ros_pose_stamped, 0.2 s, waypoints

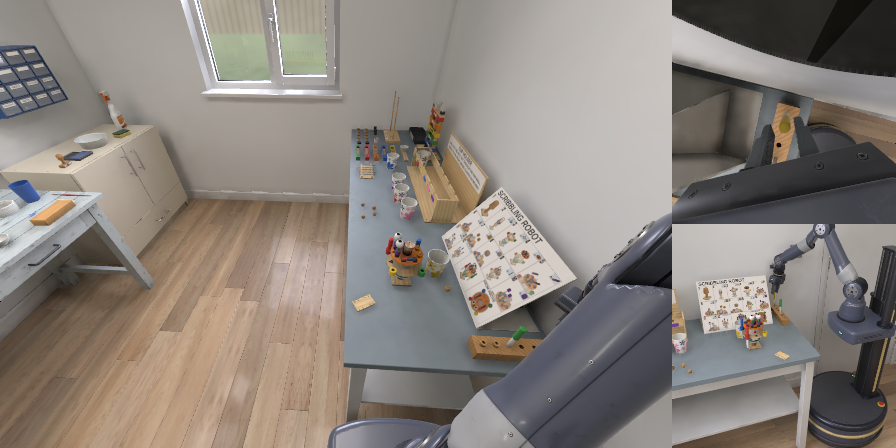R 372 -423 905, 10 -18 -98, -87 -49 0, 30. Base. Camera 25 156 1528, 76 3 -65, 5 -100 0
pose: {position: {x: 0.3720, y: -0.4234, z: 0.9049}, orientation: {x: 0.860, y: -0.500, z: 0.086, w: 0.053}}
gripper: {position: 0.0301}
base: {forward: 0.0000, left: 0.0000, turn_left: 0.000}

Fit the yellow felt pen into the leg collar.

pose: {position: {x: 0.3728, y: -0.4241, z: 0.8908}, orientation: {x: 0.862, y: -0.496, z: 0.082, w: 0.055}}
base: {forward: 0.0000, left: 0.0003, turn_left: 0.000}
